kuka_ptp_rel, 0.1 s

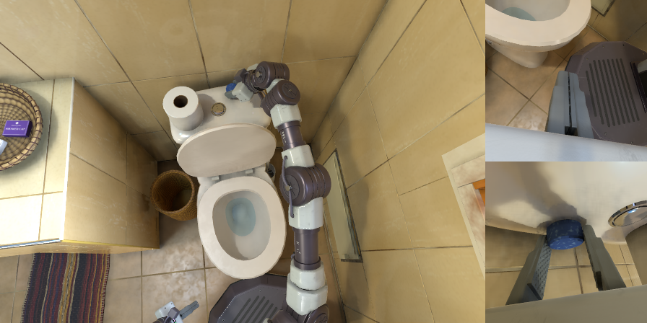R joints -43 138 -1 35 -3 65 129, 651 -609 782, 61 9 -79, -14 99 0, 42. L joints 87 46 -94 134 -41 12 -108, 322 5 522, -24 -72 -65, -95 32 0, 0. Torso joints 253. Camera 277 -231 1633, 21 -23 -95, -78 -62 -2

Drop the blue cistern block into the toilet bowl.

R: PTP_REL {A1 0.93, A2 0.38, A3 -0.44, A4 -0.88, A5 -0.46, A6 1.56, A7 -0.08}
R: GRIP(33.1)
L: PTP_REL {A1 0.01, A2 0.04, A3 0.01, A4 0.05, A5 0.01, A6 -0.01, A7 0.00}
